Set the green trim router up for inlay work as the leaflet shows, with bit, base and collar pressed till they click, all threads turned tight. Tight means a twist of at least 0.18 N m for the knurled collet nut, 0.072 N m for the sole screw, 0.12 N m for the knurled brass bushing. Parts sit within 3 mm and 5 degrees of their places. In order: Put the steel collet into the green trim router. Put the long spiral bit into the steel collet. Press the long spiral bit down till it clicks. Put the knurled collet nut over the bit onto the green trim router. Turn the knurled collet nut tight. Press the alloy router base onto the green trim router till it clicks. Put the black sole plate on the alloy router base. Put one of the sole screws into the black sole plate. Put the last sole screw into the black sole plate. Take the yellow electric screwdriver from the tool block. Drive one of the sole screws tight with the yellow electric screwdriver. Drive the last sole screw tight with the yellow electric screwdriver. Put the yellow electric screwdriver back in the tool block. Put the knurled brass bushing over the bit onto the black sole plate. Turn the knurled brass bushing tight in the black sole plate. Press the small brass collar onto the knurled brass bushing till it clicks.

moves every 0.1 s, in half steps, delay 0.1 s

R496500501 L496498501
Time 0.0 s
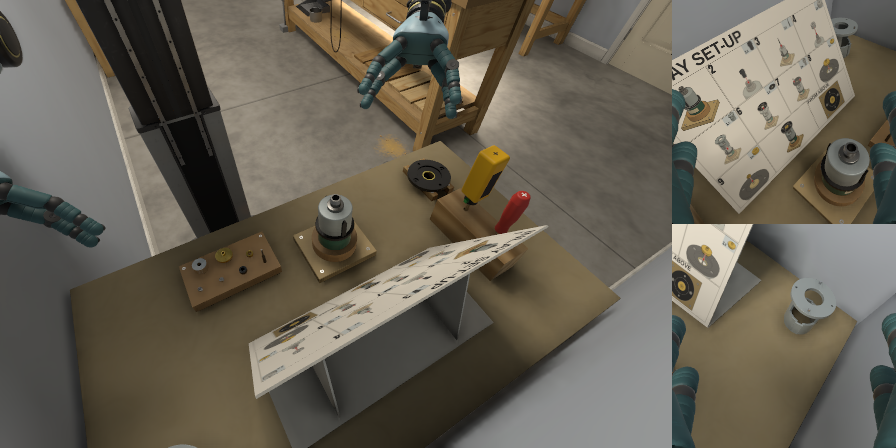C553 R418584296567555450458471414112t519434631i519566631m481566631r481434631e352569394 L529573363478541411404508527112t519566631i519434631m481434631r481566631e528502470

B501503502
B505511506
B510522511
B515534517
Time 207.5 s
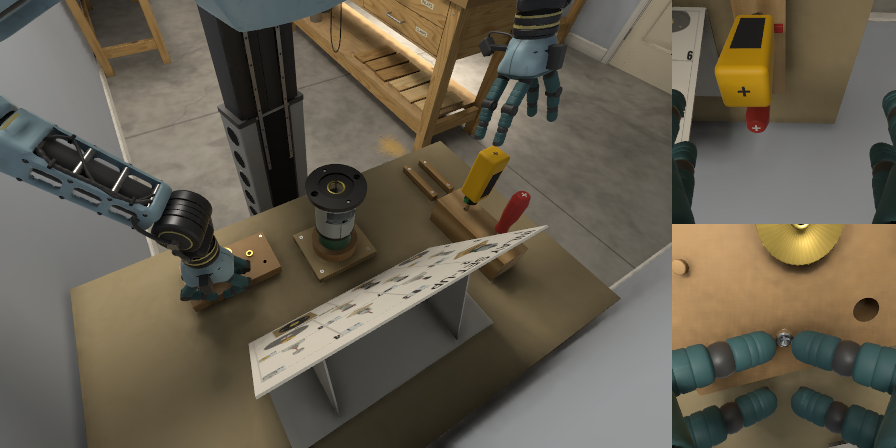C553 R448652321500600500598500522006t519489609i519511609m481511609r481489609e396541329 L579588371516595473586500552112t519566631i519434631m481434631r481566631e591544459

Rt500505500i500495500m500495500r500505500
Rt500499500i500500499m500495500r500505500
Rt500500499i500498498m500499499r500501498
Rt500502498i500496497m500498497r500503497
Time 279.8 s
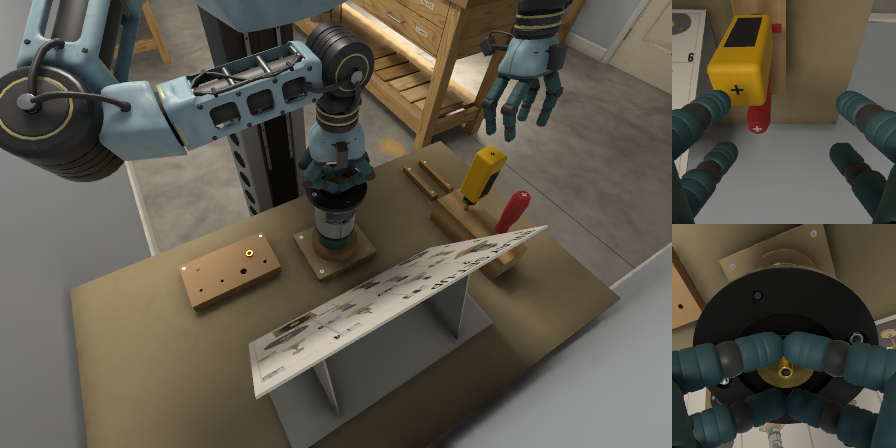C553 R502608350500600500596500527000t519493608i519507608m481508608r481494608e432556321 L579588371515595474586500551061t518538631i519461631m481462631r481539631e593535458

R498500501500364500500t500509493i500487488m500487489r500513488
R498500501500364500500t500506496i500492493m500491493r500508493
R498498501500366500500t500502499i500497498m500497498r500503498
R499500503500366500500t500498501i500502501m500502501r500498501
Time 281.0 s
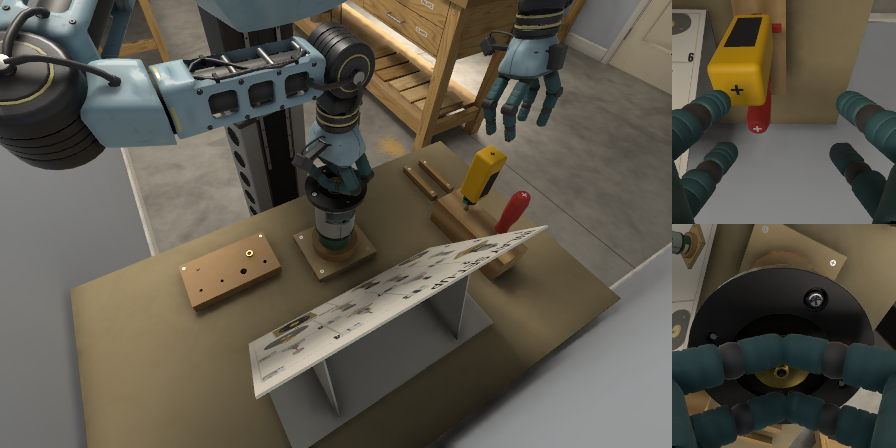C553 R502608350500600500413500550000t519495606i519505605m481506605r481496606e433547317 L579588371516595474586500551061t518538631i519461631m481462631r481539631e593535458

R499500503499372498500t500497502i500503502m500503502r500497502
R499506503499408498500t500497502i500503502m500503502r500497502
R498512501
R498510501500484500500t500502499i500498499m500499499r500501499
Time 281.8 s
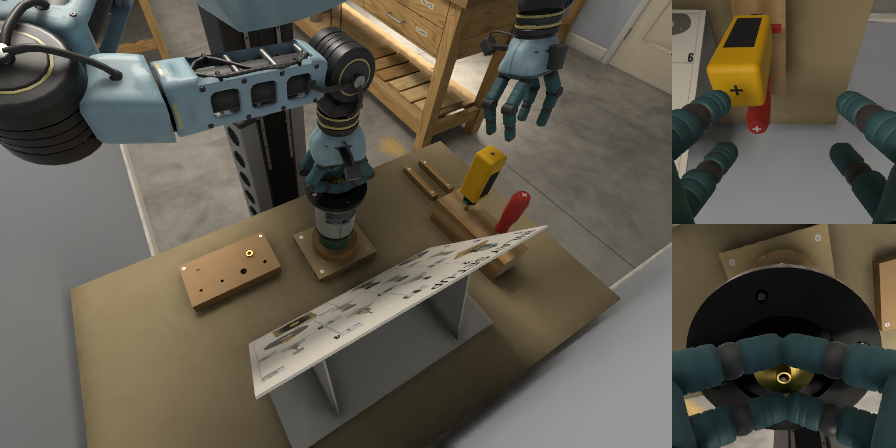C553 R502609350500600500404500473000t519494606i519505606m481506605r481496605e434545316 L579588371515595474586500551061t518538631i519461631m481462631r481539631e593535458

Rt500508496m500489493r500511492
R496504501500524500500i500488492
R496506501500566500500t500509495i500488491m500488492r500512491
R496506501500606500500
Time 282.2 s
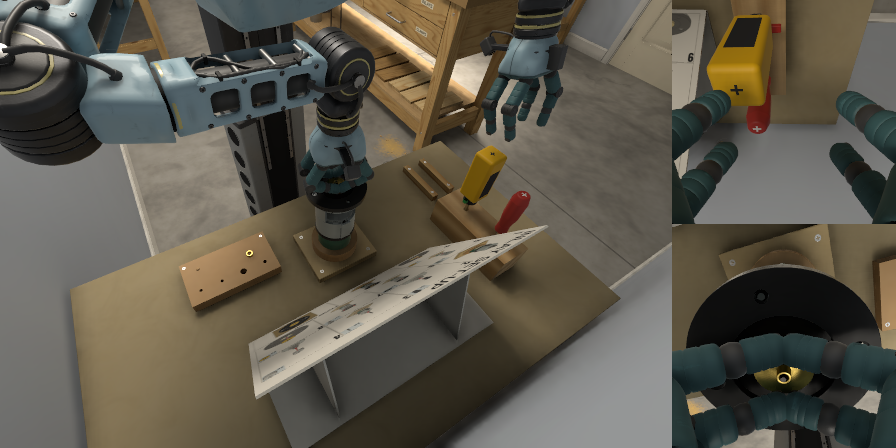C553 R502609350500600500403500475000t519495606i519505606m481506606r481496606e434545316 L579588371515595474586500551061t518538631i519461631m481462631r481539631e593535458

R496508501500630500500i500487491
R496508501500638500500m500487491
R496506501502640499500r500513491
R496508501502640499500
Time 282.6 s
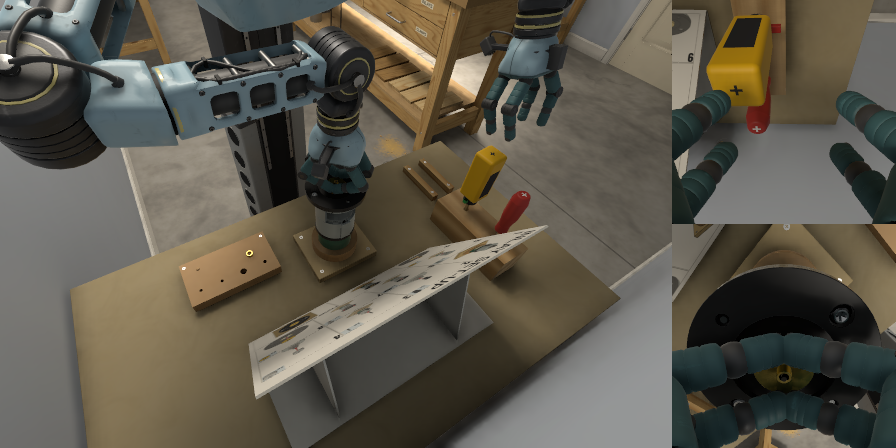C553 R502609350500600500408500538000t519495607i519505606m481506606r481496606e433548317 L579588371515595474586500551061t518538631i519461631m481462631r481539631e593535458

R496508501502640499500
R496508501501640502500t500509494r500513490
R496508501501640502500
R496508501501640502500
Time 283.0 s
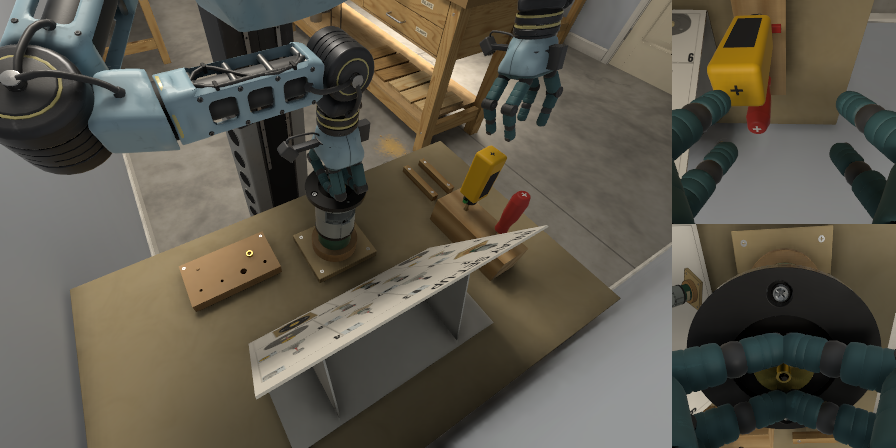C553 R502609350500600500463500593000t519495607i519505607m481506607r481496607e432551319 L579588371515595474586500551061t518538631i519461631m481462631r481539631e593535458

R496506501500640500500
R496506501500640500500
R494508502500640500500
R494508502500640500500
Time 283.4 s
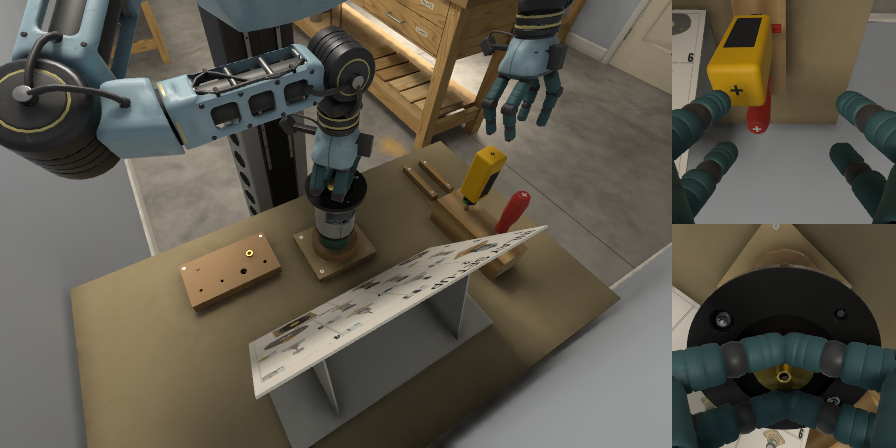C553 R502609350500600500540500592000t519495607i519505607m481506607r481496607e432555320 L579588371515595474586500551061t518538631i519461631m481462631r481539631e593535458

R496508501500640500500
R496506501500640500500
R496506501500640500500
R496508501500640500500
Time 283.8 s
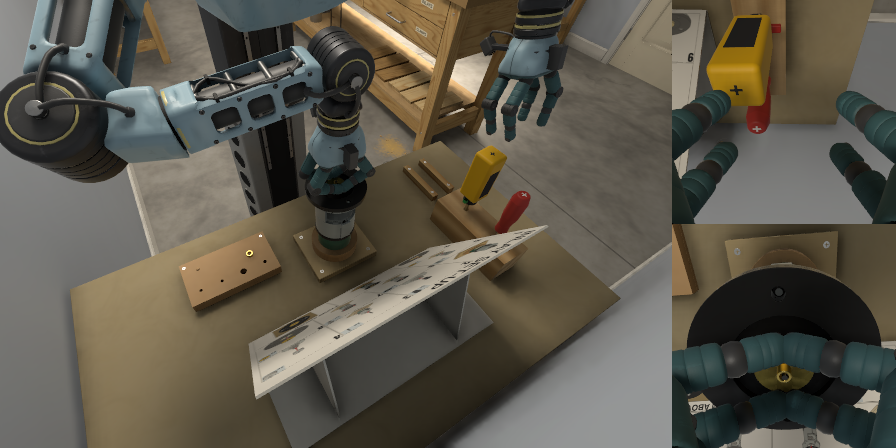C553 R502609350500600500593500536000t519495607i519505607m481506607r481496607e431559322 L579588371515595474586500551061t518538631i519461631m481462631r481539631e593535458

R496508501500640500500
R496508501500640500500
R496506501500642500500
R496506501500642500500
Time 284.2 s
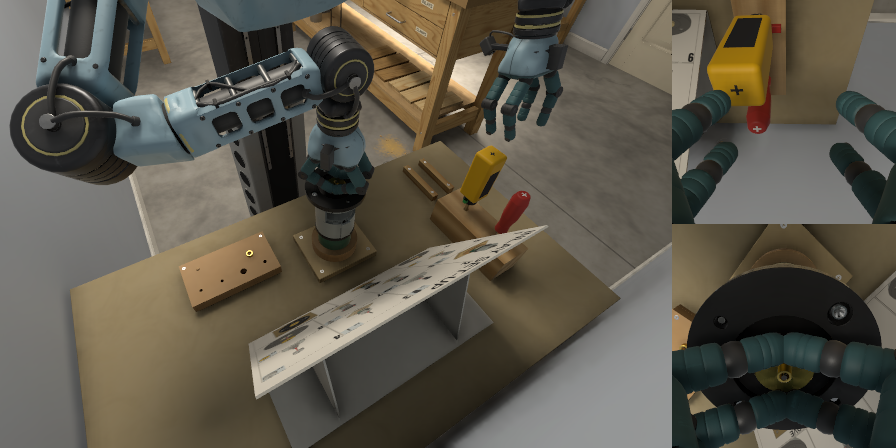C553 R502609350500600500591500458000t519495607i519505607m481506607r481496607e431564325 L579588371515595474586500551061t518538631i519461631m481462631r481539631e593535458

R496508501500640500500
R496508501500640500500
R496508501500640500500
R496508501500640500500
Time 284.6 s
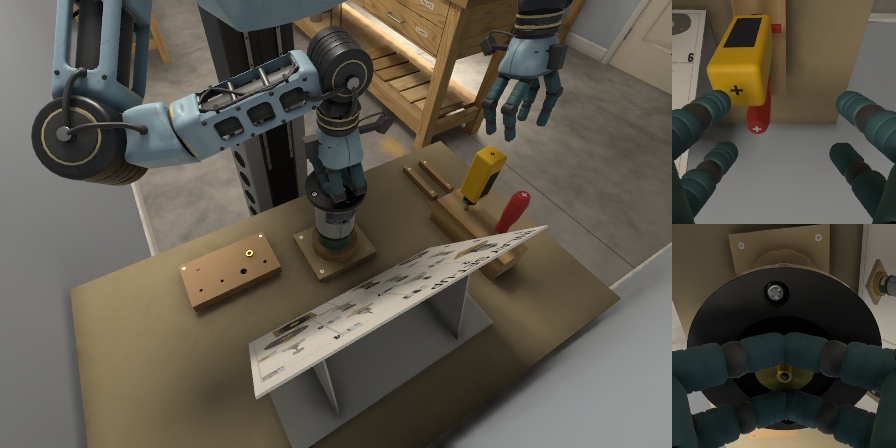C553 R502609350500600500533500406000t519495607i519505607m481506607r481496607e430569329 L579588371515595474586500551061t518538631i519461631m481462631r481539631e593535458

R496508501500640500500
R496508501500640500500
R496508501500640500500
R496508501501616502500
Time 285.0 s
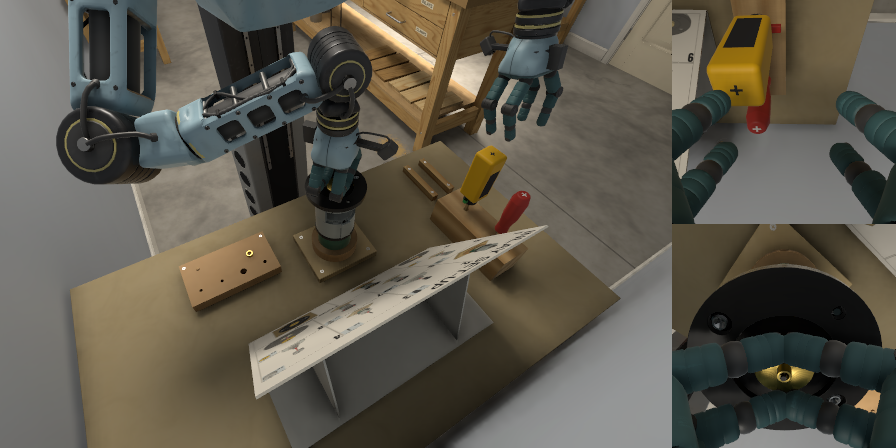C553 R502609350500600500456500410000t519495607i519505607m481506607r481496607e430575335 L579588371515595474586500551061t518538631i519461631m481462631r481539631e593535458

R496508501501574502500
hold
R496508501500512500500
hold
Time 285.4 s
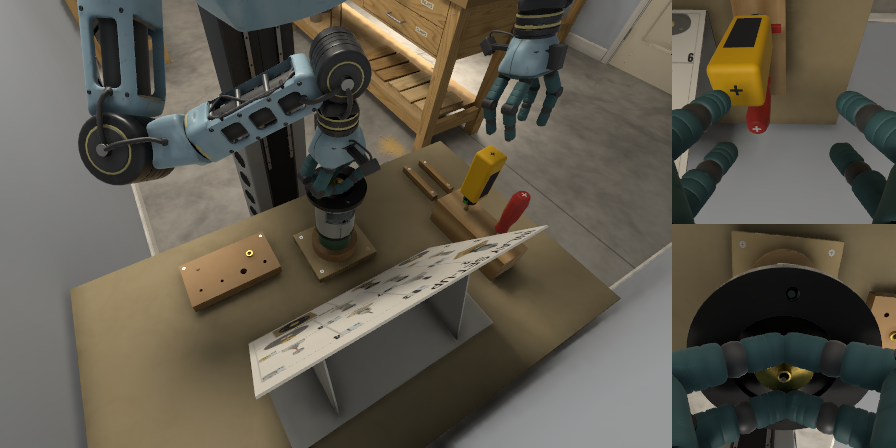C553 R502609350500600500418500443000t519495607i519505607m481506607r481496607e431580340 L579588371515595474586500551061t518538631i519461631m481462631r481539631e593535458

hold
R496498501
R496492501500494500500
R496490501500458500500e500474468
R496492501500416500500i500486489e498436433
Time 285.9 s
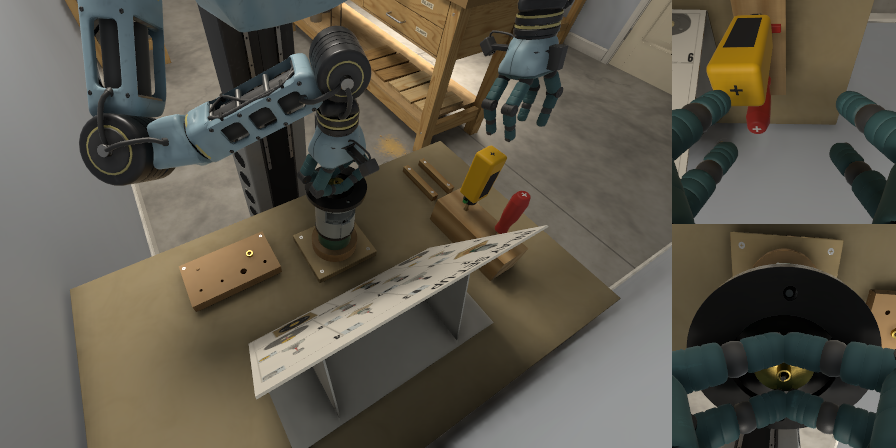C553 R502609350500600501418500443000t519495607i519505608m481506607r481496608e431580340 L579588371515595474586500551061t518538631i519461631m481462631r481539631e593535458

R496496501500382500500e496414417
R496498499500370500500
R497500499500366500500
R498500501502364499500
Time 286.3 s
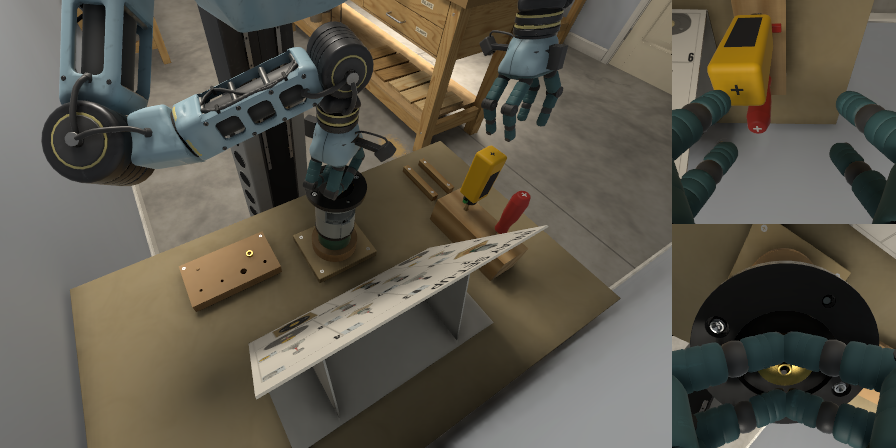C553 R502608350500600500461500408000t519495608i519505608m481506608r481496608e431569329 L579588371516595474586500551061t518538631i519461631m481462631r481539631e593535458

R499500503502364499500e502466476
R496498501502364499500t500506496i500490493m500491493r500509493
R498498501500364500500t500503498i500495496m500496496r500504496
R498500501500364500500t500499500i500500499m500501500r500499500
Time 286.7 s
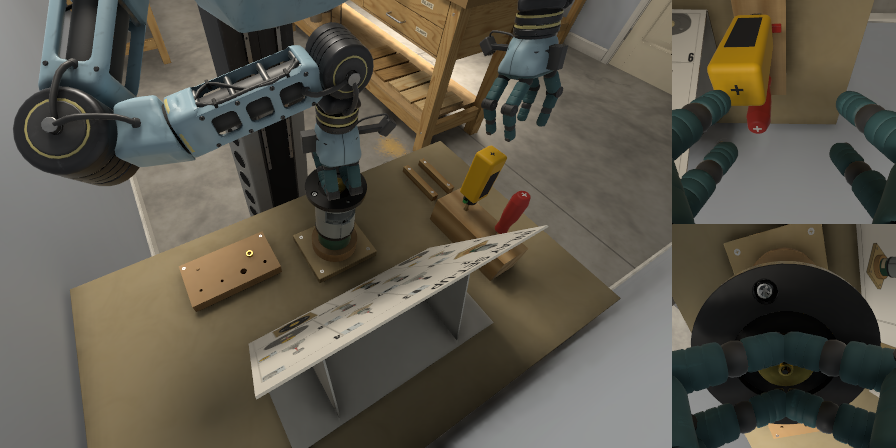C553 R502608350500600500538500407000t519495608i519505608m481506608r481496608e430563325 L579588371516595474586500551061t518538631i519461631m481462631r481539631e593535458

R498500501500364500500i500500499
R498500501500364500500i500500499
R498498501500364500500
R499500503500364500500
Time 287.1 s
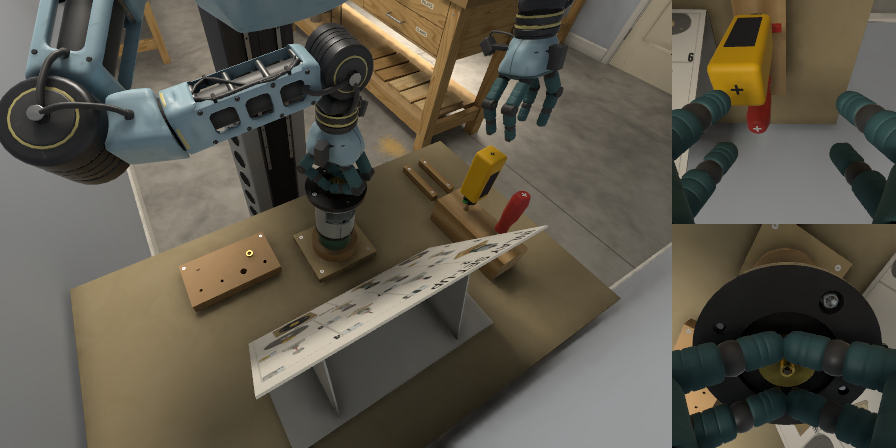C553 R502608350500600500592500461000t519493608i519507608m481508608r481494608e431559322 L579588371516595474586500551061t518538631i519461631m481462631r481539631e593535458

R499498503500364500500r500501499
R498500501500364500500e506474487
R498500501500364500500
R498498501500364500500m500499499
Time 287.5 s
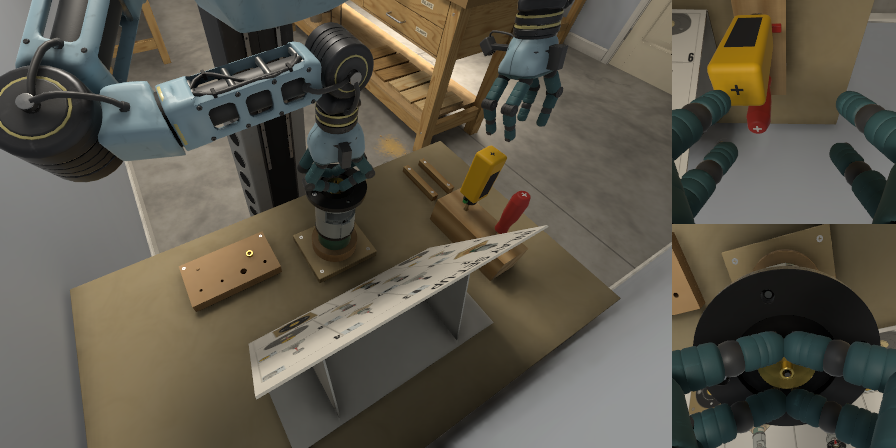C553 R502608350500600500592500538000t519493608i519507608m481508608r481494608e431556321 L579588371516595474586500551061t518538631i519461631m481462631r481539631e593535458

R499498503500364500500
R498498501500364500500
R499500503500364500500
R500500500500364500500m500498499
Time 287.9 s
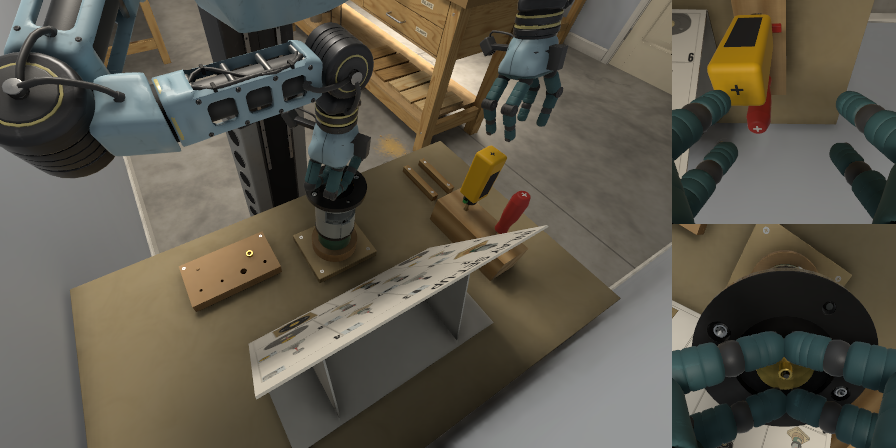C553 R502608350500600500538500593000t519493608i519507608m481508608r481494608e432552319 L579588371516595474586500551061t518538631i519461631m481462631r481539631e593535458

R498500501500364500500r500502499
R498498501500364500500i500498499
R499498503500364500500e506478492
R499498503500364500500
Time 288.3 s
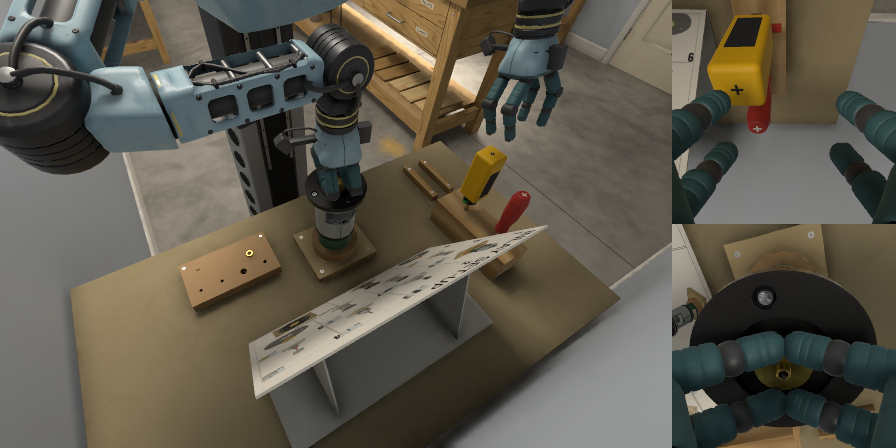C553 R502608350500600500461500592000t519493608i519507608m481508608r481494608e433550318 L579588371516595474586500551061t518538631i519461631m481462631r481539631e593535458

R498500501500364500500t500501499
R498500501499364498500
R498500501499364498500
R499500503499372498500
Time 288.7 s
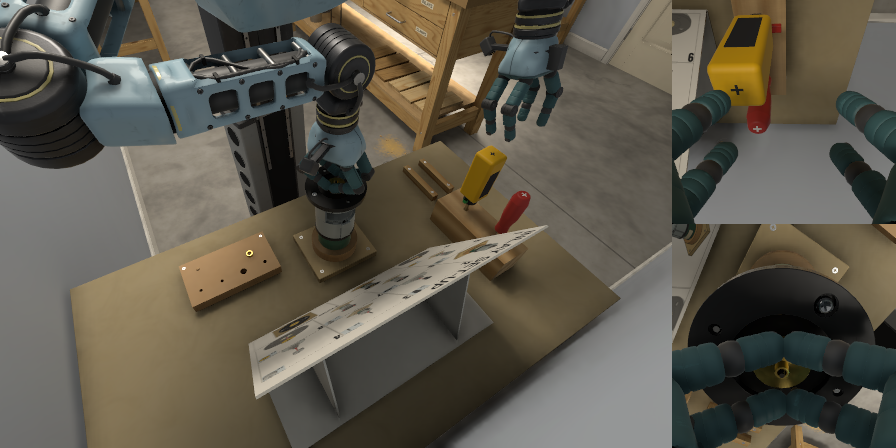C553 R502608350500600500407499537000t519493608i519507608m481508608r481494608e434546317 L579588371515595474586500551061t518538631i519461631m481462631r481539631e593535458

R499506503500408500500
R499512503500450500500
hold
Rt500501500
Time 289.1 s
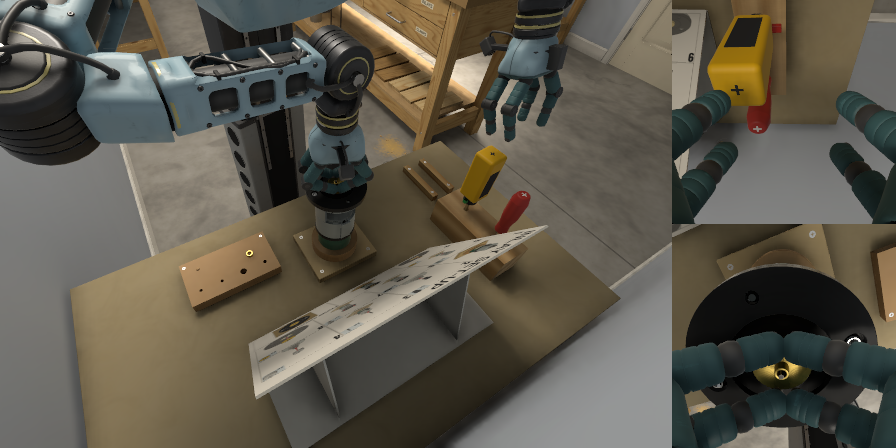C553 R502609350500600500402500479000t519494608i519507608m481508608r481495608e434545316 L579588371515595474586500551061t518538631i519461631m481462631r481539631e593535458

Rt500505498i500493496m500493496r500507496
Rt500508494i500488491m500488491r500512491
Rt500510493i500486489m500486489r500514489
R496506501
R496506501500524500500
R496506501500566500500m500487490
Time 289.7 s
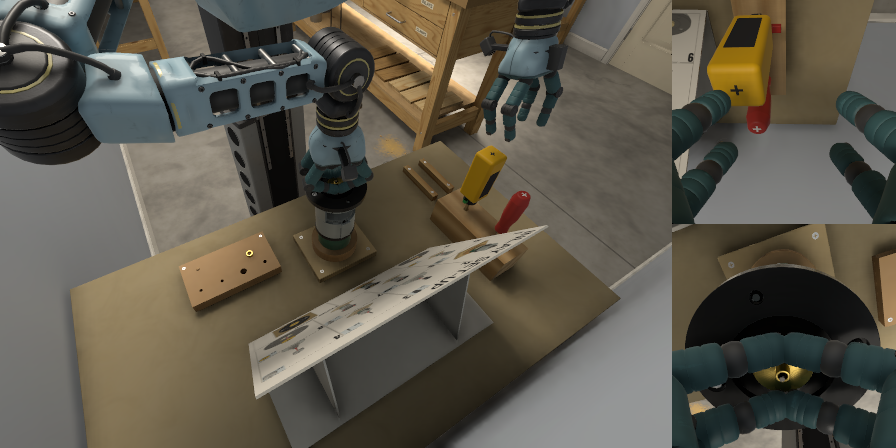C553 R502609350500600500403500477000t519495607i519505607m481506607r481496607e434545316 L579588371515595474586500551061t518538631i519461631m481462631r481539631e593535458

R496508501500606500500t500509494i500486490
R496508501500630500500
R496508501500638500500
R496508501501638502500
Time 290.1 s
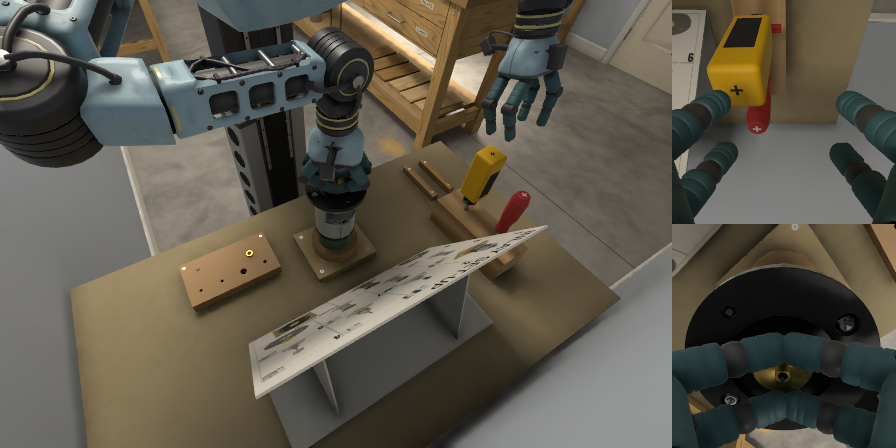C553 R502609350500600500403500524000t519495607i519505607m481506607r481496607e433547317 L579588371515595474586500551061t518538631i519461631m481462631r481539631e593535458

R496506501501638502500
R496506499501638502500
R496508499500640500500
R496508499500640500500
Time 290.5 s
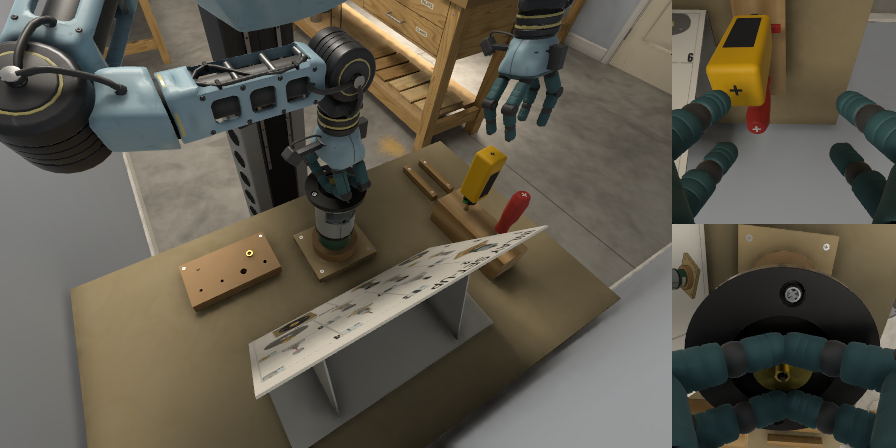C553 R502609350500600500448500586000t519495607i519505607m481506607r481496607e433550318 L579588371515595474586500551061t518538631i519461631m481462631r481539631e593535458

R496506499500640500500
R496506499500638500500
R496508499500638500500
R494508502500638500500
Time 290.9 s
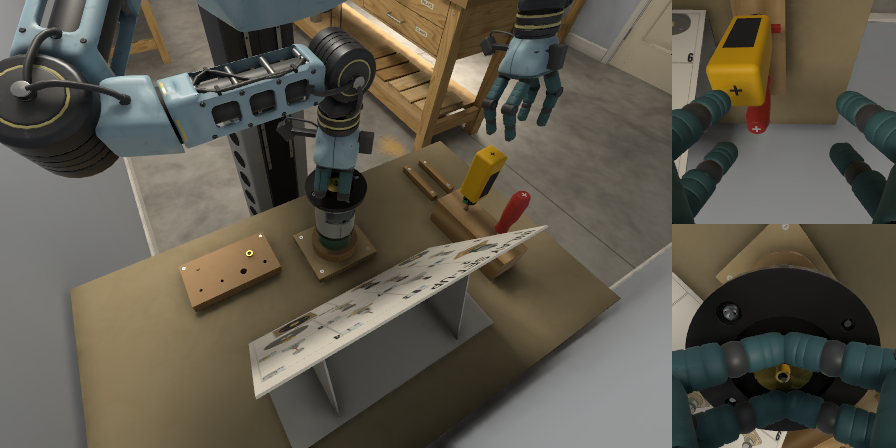C553 R502609350499600500525500597000t519495607i519505607m481506607r481496607e432554320 L579588371515595474586500551061t518538631i519461631m481462631r481539631e593535458

R494508502500640500500
R494508502500640500500
R494508502500640500500
R494508502500640500500
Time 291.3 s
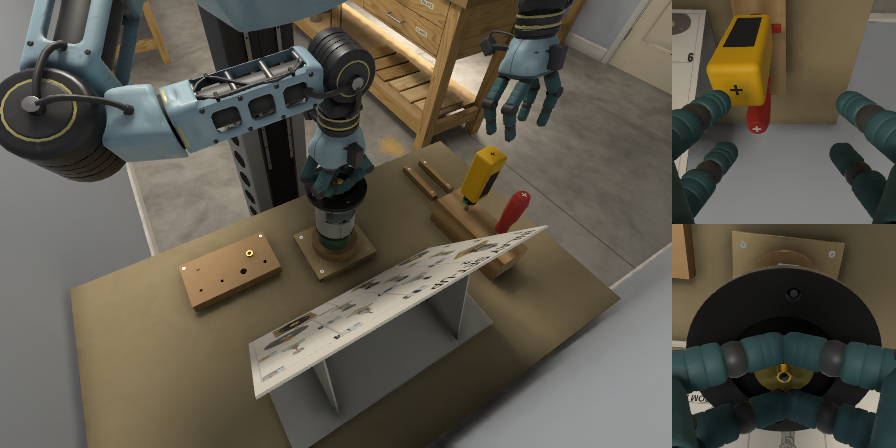C553 R502609350500600500586500551000t519495607i519505607m481506607r481496607e431558322 L579588371515595474586500551061t518538631i519461631m481462631r481539631e593535458

R496506501500638500500
R496508501500638500500
R496508501500638500500
R496508501498640501500
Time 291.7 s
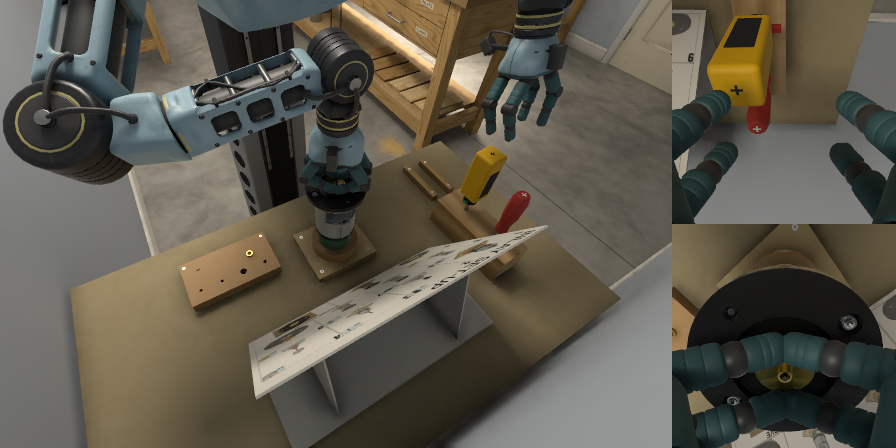C553 R502609350500600501597500475000t519495607i519505607m481506607r481496607e430562324 L579588371515595474586500551061t518538631i519461631m481462631r481539631e593535458

R496508501498640501500
R496508501500640500500
R496508501500640500500
R496508499500638500500
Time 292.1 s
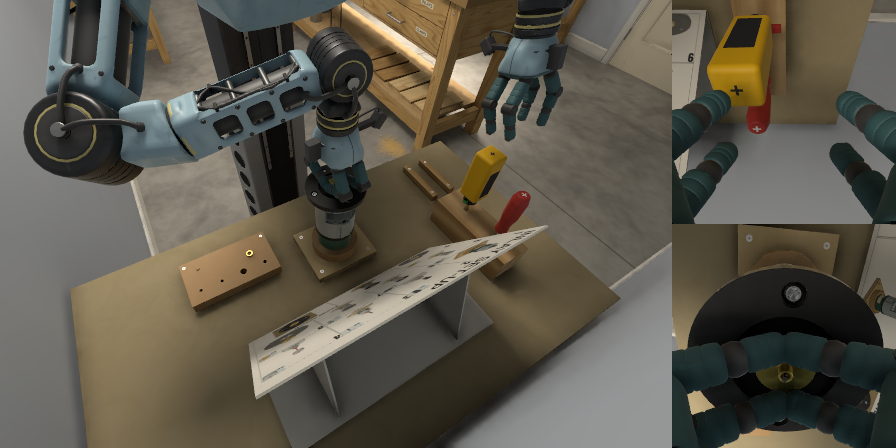C553 R502609350500600500550500414000t519495607i519505607m481506607r481496607e430567328 L579588371515595474586500551061t518538631i519461631m481462631r481539631e593535458

R496508499501638502500
R496508499501638502500
R496508499501640502500
R496508499500640500500
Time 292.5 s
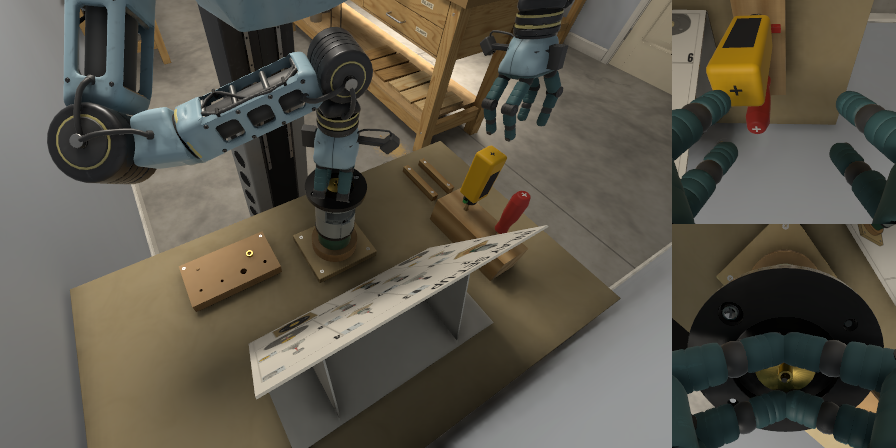C553 R502609350500600501474501403000t519495607i519505607m481506607r481496607e430573333 L579588371515595474586500551061t518538631i519461631m481462631r481539631e593535458

R494508500498616501500
R494508500498574501500
hold
R494508500501512502500
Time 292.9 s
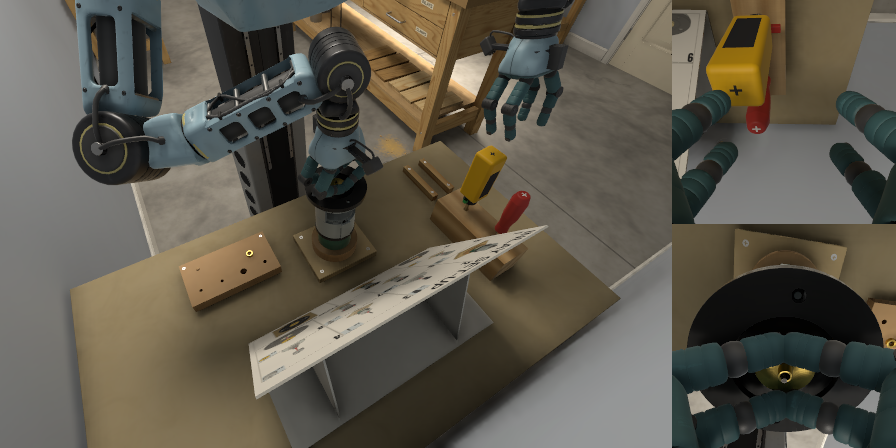C553 R502609350500600500420500440000t519495607i519505607m481506607r481496607e430579339 L579588371515595474586500551061t518538631i519461631m481462631r481539631e593535458

hold
hold
R494500500
R494492500500494500500
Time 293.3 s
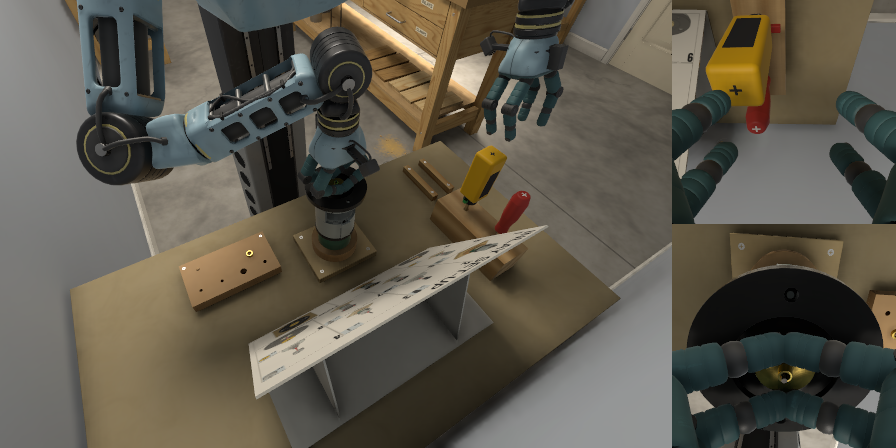C553 R502609350500600500417500444000t519495607i519505607m481506607r481496607e431579339 L579588371515595474586500551061t518538631i519461631m481462631r481539631e593535458

R494492500500456500500e498480477
R496492501499412498500e497444442
R498496501500378500500i500486488e496418423
R498498501502366499500e498416427
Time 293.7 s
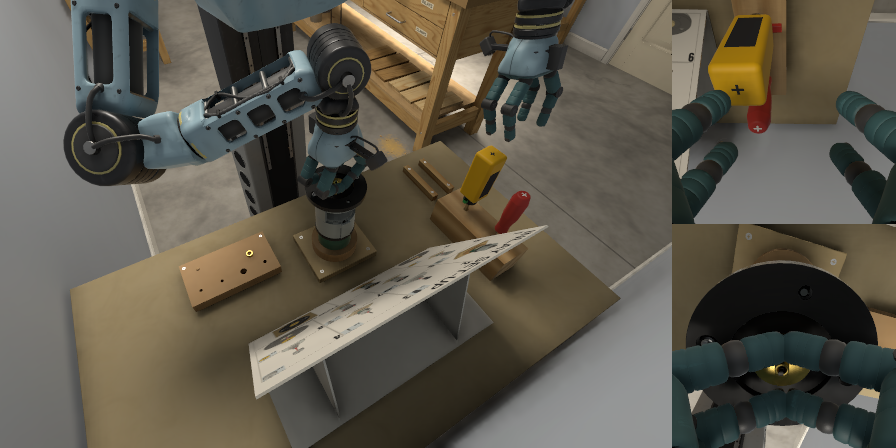C553 R502608350500600499438500422000t519495608i519505608m481506607r481496608e430576336 L579588371516595474586500551061t518538631i519461631m481462631r481539631e593535458

R497500499503362501500
R496500501502362499500
R496498501502360499500
R496498501500360500500t500508494i500488490m500489491r500511491
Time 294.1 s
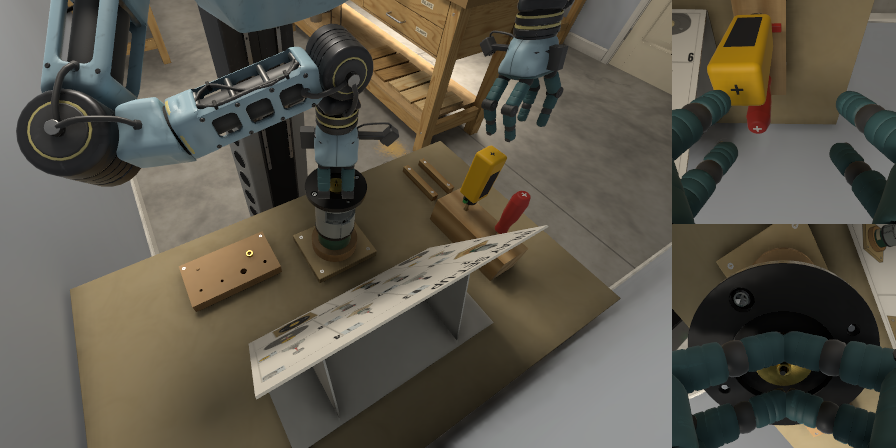C553 R502608350500600500512500401000t519495608i519505608m481506607r481496608e430565326 L579588371515595474586500551061t518538631i519461631m481462631r481539631e593535458

R498498501500360500500t500504497i500493494m500493495r500506495
R500500500500360500500t500501499i500498498m500499499r500501499
R501500502500360500500t500499500i500501499m500501500r500499500e505470483
R499500503500360500500
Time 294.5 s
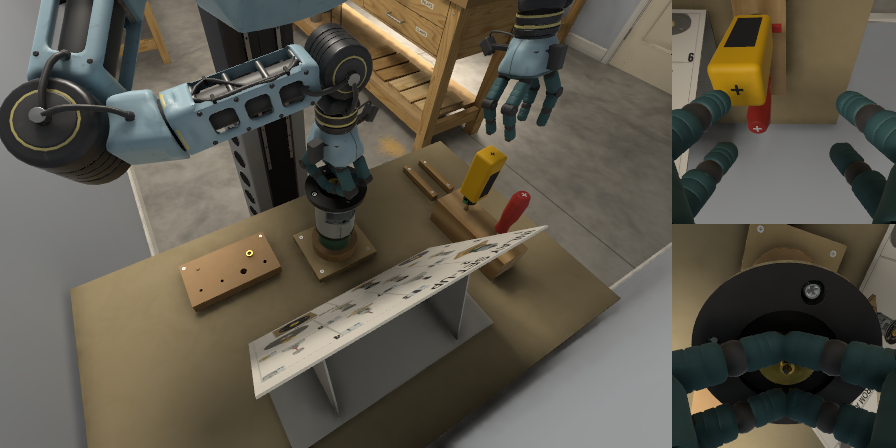C553 R502608350500600500580500441000t519494608i519506609m481507608r481495608e431561323 L579588371516595474586500551061t518538631i519461631m481462631r481539631e593535458

R498498501500360500500r500500499
R496500501500360500500t500500499m500500499
R498500501500360500500
R498500501500360500500m500499499
